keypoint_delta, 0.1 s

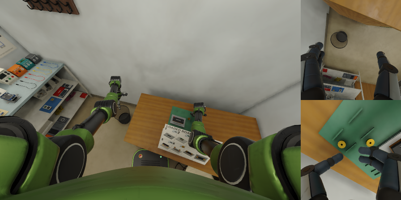R 460 967 418, -1 100 -1, -84 -1 -54, 33, tips 0 -26 130, 12 25 131, -12 25 130. L -288 858 502, 0 100 0, -3 0 -100, 126, tips 0 75 145, 12 -74 147, -12 -74 147. Base. Camera 1034, 0 86 52, 100 0 0

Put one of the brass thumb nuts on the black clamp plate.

R522506506495499520511501489t500500500i500501500m500500501 L500500500 B500500500
